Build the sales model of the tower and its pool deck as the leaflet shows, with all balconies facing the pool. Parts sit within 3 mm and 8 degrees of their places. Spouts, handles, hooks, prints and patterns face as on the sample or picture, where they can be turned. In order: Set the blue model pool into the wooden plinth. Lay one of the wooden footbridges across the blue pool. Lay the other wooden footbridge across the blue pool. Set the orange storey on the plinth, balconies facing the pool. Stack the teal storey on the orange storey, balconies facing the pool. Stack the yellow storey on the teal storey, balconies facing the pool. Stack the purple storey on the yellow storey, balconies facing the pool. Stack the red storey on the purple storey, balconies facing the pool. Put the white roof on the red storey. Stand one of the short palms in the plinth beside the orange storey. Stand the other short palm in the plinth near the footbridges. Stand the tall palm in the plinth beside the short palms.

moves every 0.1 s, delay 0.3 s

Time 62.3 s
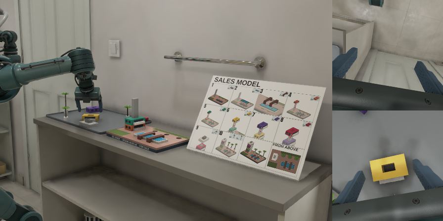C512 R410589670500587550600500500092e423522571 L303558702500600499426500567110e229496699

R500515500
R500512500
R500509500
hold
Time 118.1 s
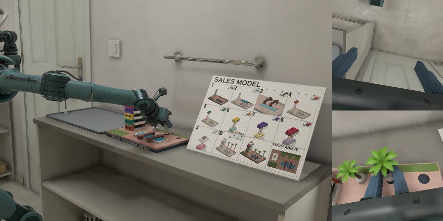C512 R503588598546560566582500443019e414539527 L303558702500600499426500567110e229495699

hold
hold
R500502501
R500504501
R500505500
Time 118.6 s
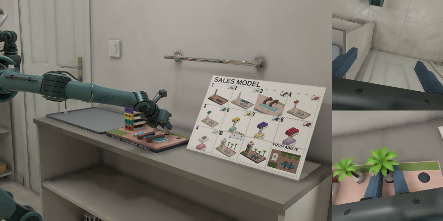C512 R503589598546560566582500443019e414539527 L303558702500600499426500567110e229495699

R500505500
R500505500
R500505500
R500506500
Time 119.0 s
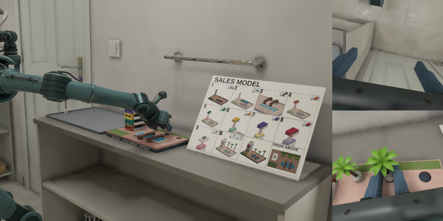C512 R503591599546560566582500443019e414540528 L303558702500600499426500567110e229495699

R500506500
R500505500
R500503500
hold
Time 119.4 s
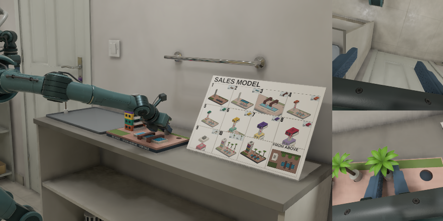C512 R503593599546560566582500443019e414540528 L303558702500600499426500567110e229495699

hold
R500502500500500500510
R500501500
hold
hold
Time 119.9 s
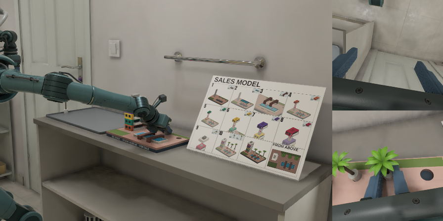C512 R503594599546559566582500443019e414540529 L303558702500600499426500567110e229495699

hold
hold
R494493492500500500507
R488485483
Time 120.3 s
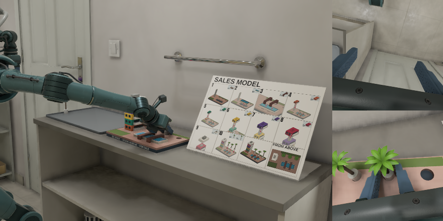C512 R503594599546559566582500443029e414540529 L303558702500600499426500567110e229495699

R481478473
R473475470500499500500e471509465
R458479479500495500500e466515464
R445486493500490500500e465517468
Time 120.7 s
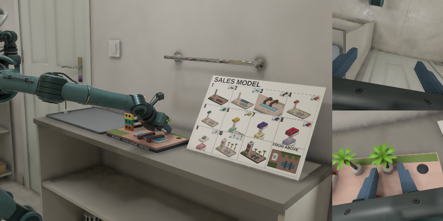C512 R498589592546559566582500443036e409540521 L303558702500600499426500567110e229495699

R439492511500485500500
R439495523500483500500
R441498532500482501500
R442499535500482501500e494503496
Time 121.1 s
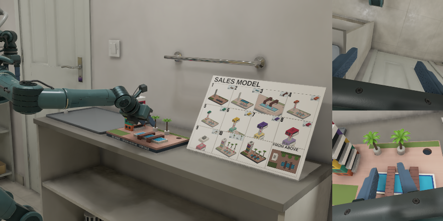C512 R481582587540559570587500450036e398545509 L303558702500600499426500567110e229496699

R443500538500482500500e500504501
R444500540500481500500
R447501541500481500500
R448502542500482501500
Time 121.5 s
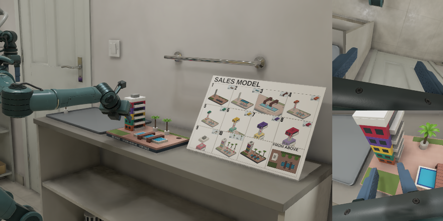C512 R453581603519559578597500477036e392548505 L303558702500600499426500567110e229496699

R449501543500482501500
R450501544500482500500
R451502544500482500500
R452502545501482500500
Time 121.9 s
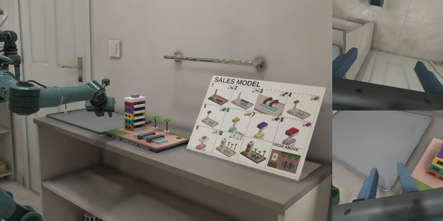C512 R431582620498560580600500503036e398544510 L303558702500600500426500567110e229496699

R454502545501482501500
R455503546500482501500e532486549
R457503547500483500500e531486556
R458503548500483499500e527487560
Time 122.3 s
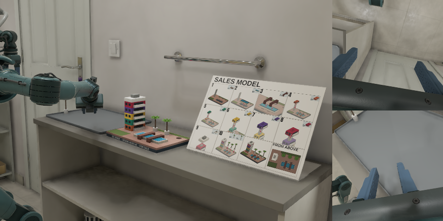C512 R411583639476559577596500529036e411539524 L303558702500600500426500567110e229496699

R458504548500483500500e522491564
R461504549500483500500e516498566
R463504550501483500500e510504568
R466506552501484500500e503507571
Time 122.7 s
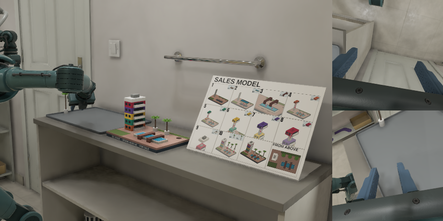C512 R393584659458560568585500553036e423534549 L303558702500600500426500567110e229495699

R471507554500484500500
R477507554500485500500
R487506547501489501500
R496507536501493501500
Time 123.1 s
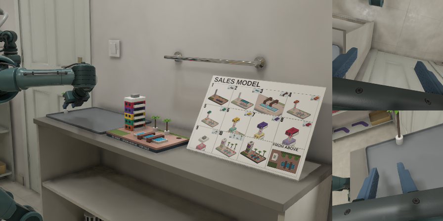C512 R379587681443560556570500572036e425537579 L303558702500600499426500567110e229497699

R503505523500497500500
R505503512
R505501505
R503501502
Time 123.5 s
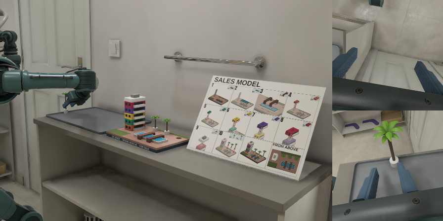C512 R375589697435559548560501580036e420543597 L303558702500600499426500567110e229496699

hold
hold
hold
R495505505
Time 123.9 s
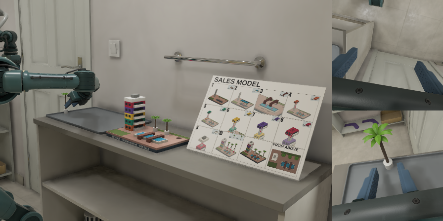C512 R377590699436559549561500580036e419544598 L303558702500600499426500567110e229496699

R489509509
R485513511
R486512510
R489510508
R492507506
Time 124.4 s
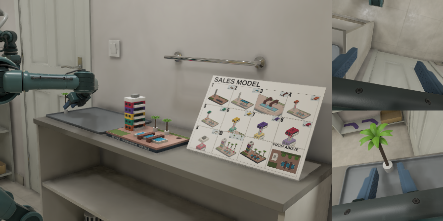C512 R374592701436559549561500580036e418545601 L303558702500600499426500567110e229496699

R497504504
hold
R500500500
hold
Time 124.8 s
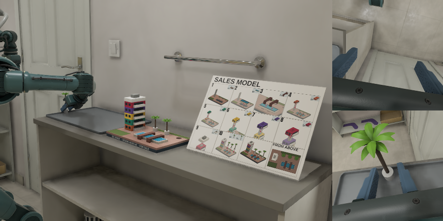C512 R369596704436559549561500579036e416548605 L303558702500600499426500567110e229496699

R500500500500500500477
hold
hold
hold
hold
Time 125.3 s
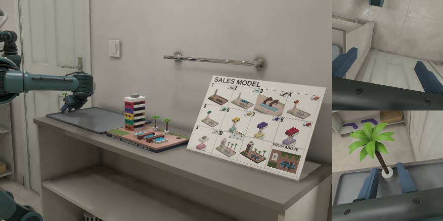C512 R369596704436559549561500579026e416548605 L303558702500600499426500567110e229496699

hold
hold
R500500500500500500490
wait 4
R500488499
R501475499
R505461496500501500500e505474493
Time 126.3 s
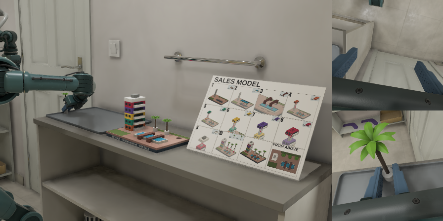C512 R369596704436559549561500580019e416548605 L303558702500600499426500567110e229496699

R510454492500503500500e507469486
R519449485500505500500e510467475
R526450479500507500500
R533453474500510500500
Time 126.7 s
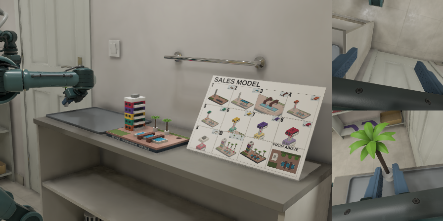C512 R372582703437559550562500578019e418538602 L303558702500600500426500567110e229496699

R537460471500511500500
R542466468500512500500
R543471466500513500500
R545476465500514500500e502490451
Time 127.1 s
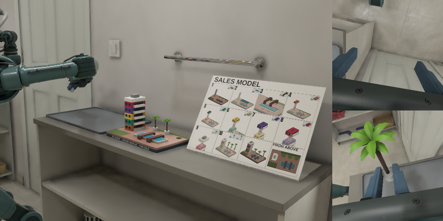C512 R385562692445559559573500569019e422527586 L303558702500600499426500567110e229496699

R547479463500514500500e499492452
R548483462500514500500
R549485462499515500500
R549488462499515500500
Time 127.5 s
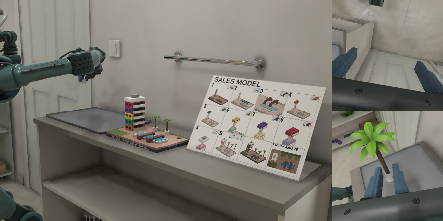C512 R401552679456559568584500555019e424523570 L303558702500600499426500567110e229496699

R550490461500515500500
R551493460500515500500
R550496461500515500500e490506469
R550497461500515500500
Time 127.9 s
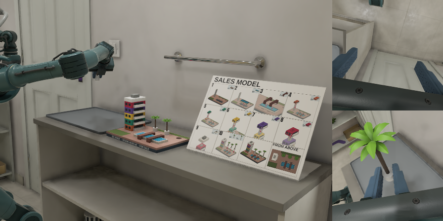C512 R425546661473559576594500533019e421525547 L303558702500600499426500567110e229496699

R551499460500515500500
R551502459500515500500
R550504459499515500500
R550506459499516500500
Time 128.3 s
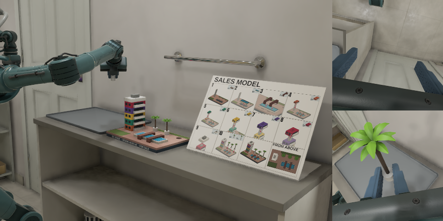C512 R443544646488559580599500514019e418527537 L303558702500600499426500567110e229496699

R550508460500516500500
R551511460500515500500
R550513460500515500500
R549516459500515499500
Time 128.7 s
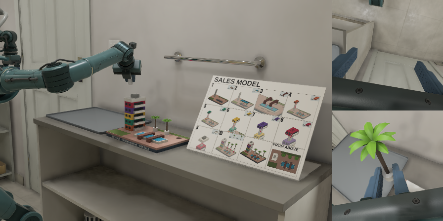C512 R467547626509559580599501489019e414533528 L303558702500600499426500567110e229496699

R548519460500515499500
R547523461500515500500
R545528463500514500500e502500504
R543533464499513500500e504500506
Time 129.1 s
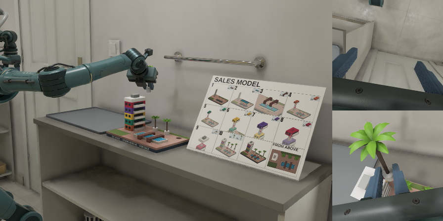C512 R488553609526559577595500468019e413535526 L303558702500600499426500567110e229496699

R540537467500512500500e505502509
R535545471500511500500e507504512
R528549476500509499500
R518545485499506499500
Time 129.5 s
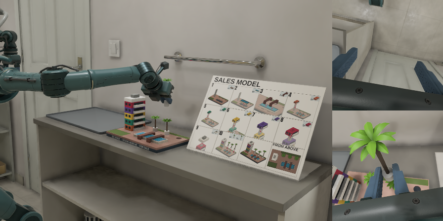C512 R504565596538559571588501453019e414536528 L303558702500600500426500567110e229496699

R510537492499504500500
R504524497
R501514499
R500506500
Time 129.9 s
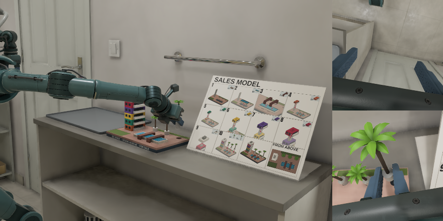C512 R514584587546559566582500443019e417539533 L303558702500600500426500567110e229496699

R500502501
hold
R500500500
hold
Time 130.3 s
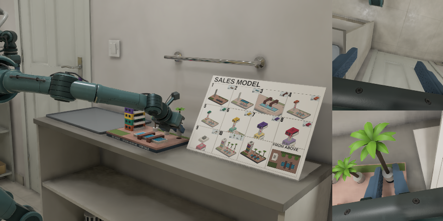C512 R515589586546559566582500442019e418541535 L303558702500600499426500567110e229496699

hold
R500502500
R500504500
R500505501
R500506501
R500505500
R500505500
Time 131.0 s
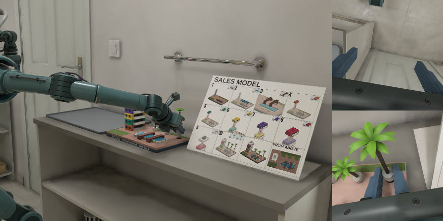C512 R515590586546559566582500442019e418541535 L303558702500600499426500567110e229496699

R500505500
R500506500
R500506500
R500504500
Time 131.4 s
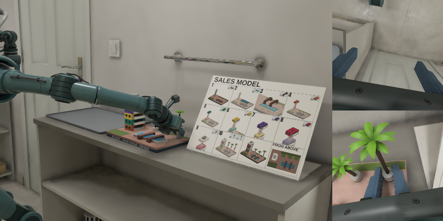C512 R515592587546559566582500442019e418542536 L303558702500600499426500567110e229496699

hold
hold
R500502500500500500510
hold
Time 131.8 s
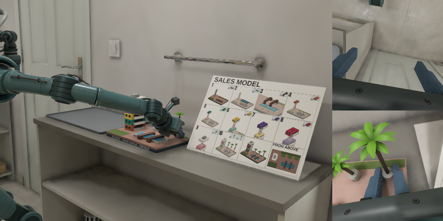C512 R515594586547559566582500442019e418543536 L303558702500600499426500567110e229496699

R500501501
hold
hold
hold
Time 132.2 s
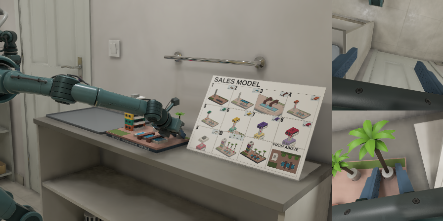C512 R515594586547559566582500442029e418543536 L303558702500600499426500567110e229496699

hold
hold
R496493493500500500540
R491486486500500500540
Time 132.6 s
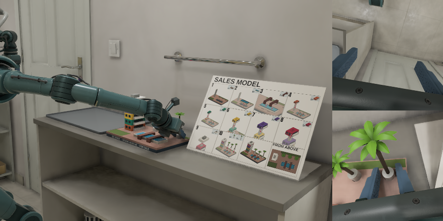C512 R515594587547559566582500442029e418543536 L303558702500600499426500567110e229496699

R487474480500500500540
R485466479500500500540
R482459476500500500540
R479457474500500500540
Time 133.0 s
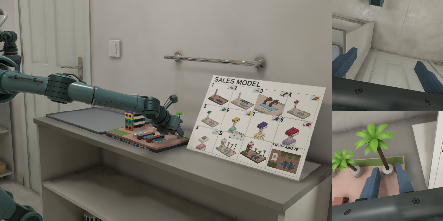C512 R512588582547559566582500442031e415541529 L303558702500600499426500567110e229496699

R475461470500500500540
R471468467500500500540
R471482468500500501540e474514476
R474494473500499501533e477515481
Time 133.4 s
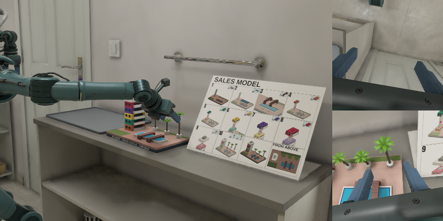C512 R503571571547559566581500442067e405541516 L303558702500600499426500567110e229496699

R482505482
R490510490
R496508497500500500500
hold
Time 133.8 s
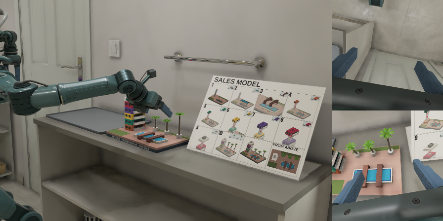C512 R493567560547559566581500442098e396546508 L303558702500600499426500567110e229496699

R500500500
hold
hold
hold
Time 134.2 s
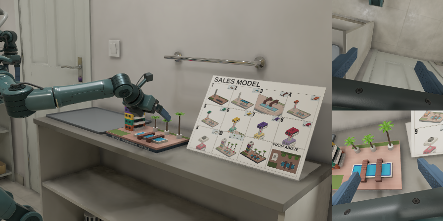C512 R491569559547559566581500442109e393547506 L303558702500600499426500567110e229496699

hold
hold
hold
hold
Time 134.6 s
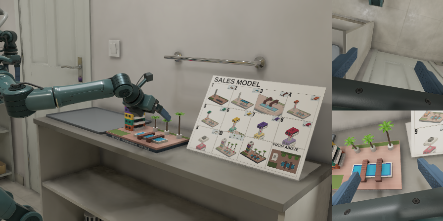C512 R491569559547559566581500442109e393547506 L303558702500600499426500567110e229496699

hold
hold
hold
hold
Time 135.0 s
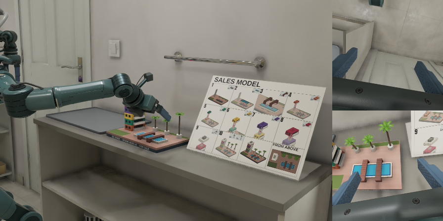C512 R491569559547559566581500442109e394547506 L303558702500600499426500567110e229496699

done
